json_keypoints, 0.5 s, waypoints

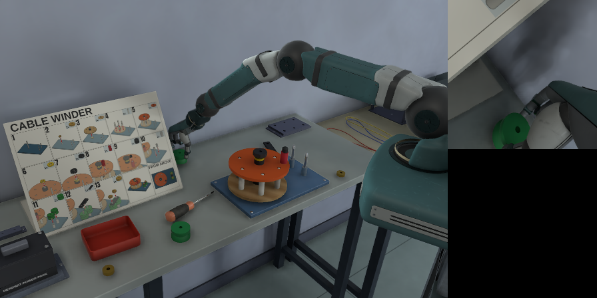R 796 -107 43, 0 0 -100, 99 -16 0, 29, tips 15 15 124, 15 75 125, 6 44 67. Base. Camera 41 937 787, 42 -76 -49, -86 -50 3
{"arm": {"points": [795.8, -107.2, 163.4, 771.7, -103.3, 43.4, 820.2, -111.3, 43.4], "thumb": [15.5, 15.1, 124.5], "index": [15.0, 74.9, 125.2], "middle": [6.4, 43.6, 66.8]}, "base": [0.0, 0.0, 0.000]}

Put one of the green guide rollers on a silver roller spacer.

{"arm": {"points": [740.2, -135.1, 240.2, 723.2, -131.6, 120.2, 756.6, -139.1, 120.2], "thumb": [16.4, 29.4, 122.3], "index": [16.5, 61.2, 122.4], "middle": [6.4, 44.6, 63.3]}}
